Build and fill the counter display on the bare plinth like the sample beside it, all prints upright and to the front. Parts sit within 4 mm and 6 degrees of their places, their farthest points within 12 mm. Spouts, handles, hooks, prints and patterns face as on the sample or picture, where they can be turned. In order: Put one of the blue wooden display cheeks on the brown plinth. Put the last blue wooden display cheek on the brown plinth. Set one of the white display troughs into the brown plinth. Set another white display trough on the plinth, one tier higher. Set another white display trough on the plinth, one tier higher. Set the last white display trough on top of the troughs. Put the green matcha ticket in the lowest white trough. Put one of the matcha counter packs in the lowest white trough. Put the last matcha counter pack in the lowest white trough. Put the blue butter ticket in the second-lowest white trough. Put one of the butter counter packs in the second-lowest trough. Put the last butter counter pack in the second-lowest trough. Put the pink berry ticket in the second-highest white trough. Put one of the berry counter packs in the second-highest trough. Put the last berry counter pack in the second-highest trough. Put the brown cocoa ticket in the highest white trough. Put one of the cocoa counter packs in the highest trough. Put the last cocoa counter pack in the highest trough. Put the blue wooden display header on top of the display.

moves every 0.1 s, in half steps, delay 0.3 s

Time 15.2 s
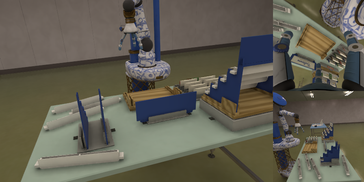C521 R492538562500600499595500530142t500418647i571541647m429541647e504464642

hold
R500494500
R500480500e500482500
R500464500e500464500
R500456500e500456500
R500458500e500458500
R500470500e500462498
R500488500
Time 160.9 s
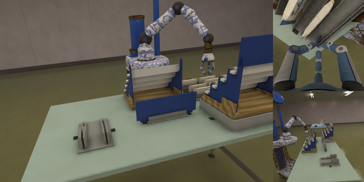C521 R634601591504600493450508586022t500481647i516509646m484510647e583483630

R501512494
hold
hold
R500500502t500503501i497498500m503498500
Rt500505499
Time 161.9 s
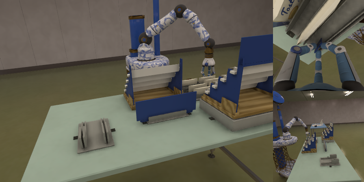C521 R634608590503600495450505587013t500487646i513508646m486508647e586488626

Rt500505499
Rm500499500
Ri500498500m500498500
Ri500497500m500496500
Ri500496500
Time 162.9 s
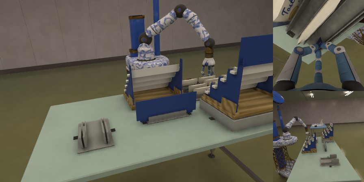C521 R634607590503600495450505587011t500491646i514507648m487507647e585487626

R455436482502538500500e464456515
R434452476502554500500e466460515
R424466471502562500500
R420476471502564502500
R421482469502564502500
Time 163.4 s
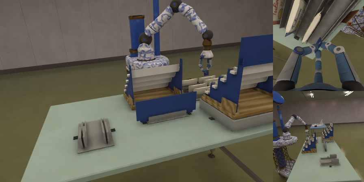C521 R625591586502600496476504597011t500491646i514507648m487507647e576476629

R422484471502566500500
R420484471502566500500e477484501
R421482469502564502500e479486502
R422482471502564500500e478484497
R422482471502564500500e478484495
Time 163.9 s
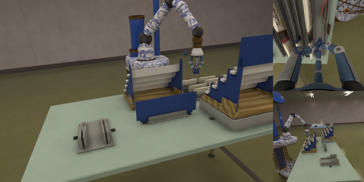C521 R603586578501600498537502593011t500491646i514507648m487507647e568469629

R422482471502564500500e478486495
R424482471502564500500e478488495
R424482471500564500500e478490495
R422482471500564500500e480490496
R422482473500564498500e483492494
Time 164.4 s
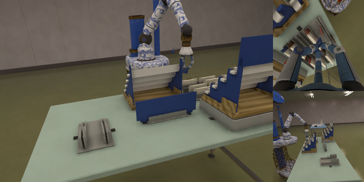C521 R581581570501600500584500554011t500491646i514507648m487507647e561464628

R422482471500564498500
R424482471500564500500
R424482471500564500500
R424482473500564500500
R424482473500564500500e499504485
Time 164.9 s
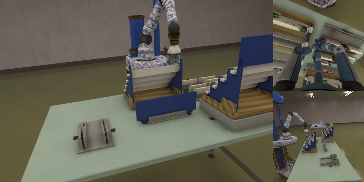C521 R560576561503600499600497495010t500491646i514507648m487507647e556462625

R422482473498564500500e503506484
R424482471498564500500
R424482471498566500500
R424484471498564500500
R424492471498564500500e508520461
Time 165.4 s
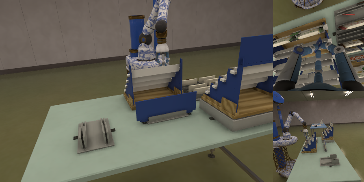C521 R539571554503600497578496438010t500491646i514507648m487507647e554463621

R426506472498562500500e512528452
R443536480498548500500
R462562488500530500500
R481558494500514502500
R494542499
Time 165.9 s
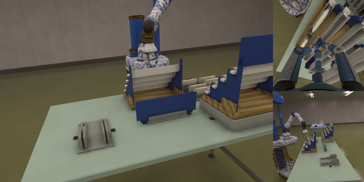C521 R519572546502600494532494406010t500491646i514507648m487507647e556468609

R502520502498500500500
R500506500
R500500500500500500500
hold
hold
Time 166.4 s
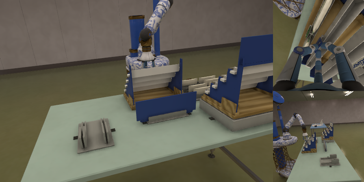C521 R517582546501600494526494404010t500491646i514507648m487507647e556472602

R501500496497500497500
R502502492493500496500
R502504492489500496500
R502506490489500494500
R500508492493500496500
R501510496496500499500e499502494
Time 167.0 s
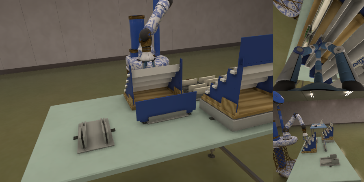C521 R517583544503599490526490404010t500491646i514507648m487507647e554471603

R500510500e506508491
R500510500504500501500e506512489
R500510498506500501500e507514487
R500508498506500501500
R500504498504500501500
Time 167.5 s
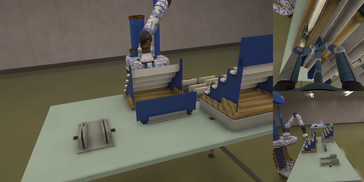C521 R517585543505599486526485404011t500491646i514507648m487507647e553472601

hold
hold
Rt500497500i503502500m497502500
hold
Rt500497500
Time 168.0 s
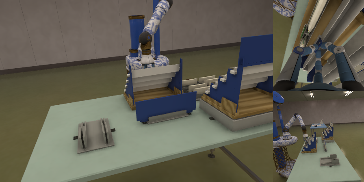C521 R517587543504599490526489404011t500491646i514507648m487507647e554474599

Rt500497499i503501500m497501500
Rt500496500i502501500m498501500
hold
Ri501501499m499501500
Rt500500501
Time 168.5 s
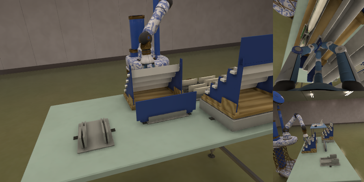C521 R517587543504599490526489404018t500487646i517509648m483509647e554474599

hold
hold
R500484500t500492500i503502500m497502500
R500466500t500486500i507505500m493505500
R502446500t500487500i507505500m493504500
R506428501502500500500
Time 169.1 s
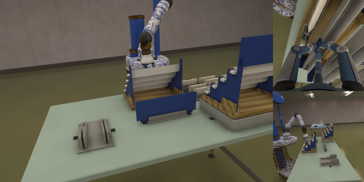C521 R517585543505599490526489404023t500484647i518510647m482510647e554473600

R520420502e508476551
R536424506e514480556
R562444507e521486556
R584468510e530494551
R597496513e538504543
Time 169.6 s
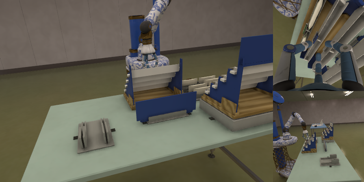C521 R522567543504599490526489404042t500471647i525515647m475514647e555467612

R601516516502500500500e542514534
R601526514e543518528
R601528514e542522525
R599528513500498500500
R599528515
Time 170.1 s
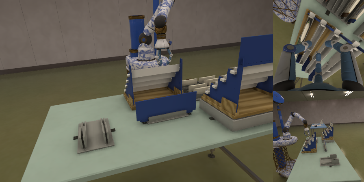C521 R547566547504600491526490404043t500471647i525515647m475514647e565468623

R599528513500500500500
R599528513e543534519
R599528513e543536517
R599528513e540538515
R597528513502500498500e536538512
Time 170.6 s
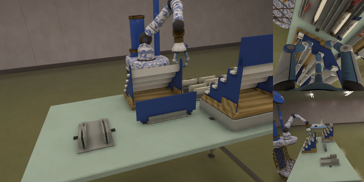C521 R575574551503600491526491404043t500471647i525515647m475514647e577476630

R601530516e534540511
R599528513500500500500e532542511
R599528513e531544507
R601528514e530546504
R597528513e527546500
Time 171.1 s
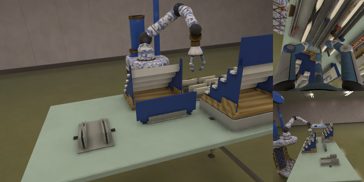C521 R603582555502600492526492404043t500471647i525515647m475514647e588488634

R588530511500500498500e524546495
R572532507e520544492
R544534503
R518530502
R504516499
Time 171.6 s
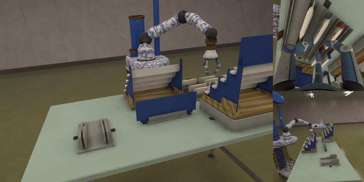C521 R628591559502600493526493404043t500471647i525515647m475514647e595501633

hold
R498500500
hold
R500500500
R500508498
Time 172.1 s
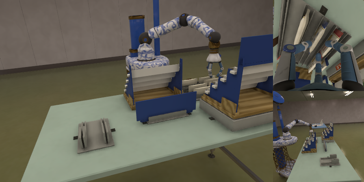C521 R631595559503600493526492404043t500471647i525515647m475514647e596504633

R500518500
R500528500
R500534500
R500530500
R500522500
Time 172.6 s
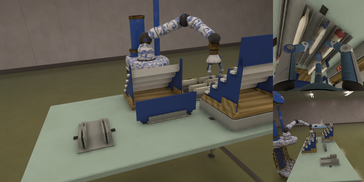C521 R631599559503600493526492404043t500471647i525515647m475514647e597506632

R500512502
hold
hold
hold
Rt500504501i497498501m503499501
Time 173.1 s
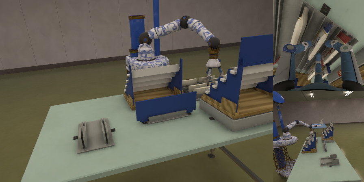C521 R631604559503600493526492404043t500471647i525515647m475514647e597508631

hold
Rt500505501
Rt500506500i497498501m504498500
Rt500506499i497498500m504497499
Rt500505499i496498500m504497499
Ri495497499m504497499
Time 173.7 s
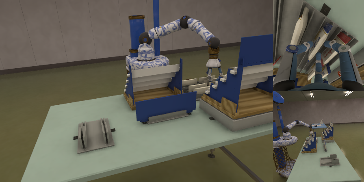C521 R631604559503600493526492404035t500476648i523513648m478513648e597508631

Rt500503499i495497499m504497499
Rt500505498i495496498
Rt500506497i495496498m504497499
Rt500508496i495495497
Rt500508496i495495497m504496499
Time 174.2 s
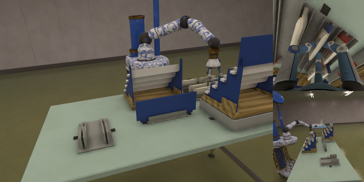C521 R631604559503600493526492404027t500479647i518511648m481511647e597508631

R500496500t500508496m504495498
R500484500
R500468500e499490506
R498446500
R500426500
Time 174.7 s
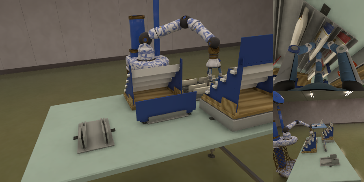C521 R631603559503600493526492404025t500481646i517511647m482511648e597507631

R498418500502500502500
R500416500
R500414498e484468507
R498412500500500500500e484470507
R490414498e480466506
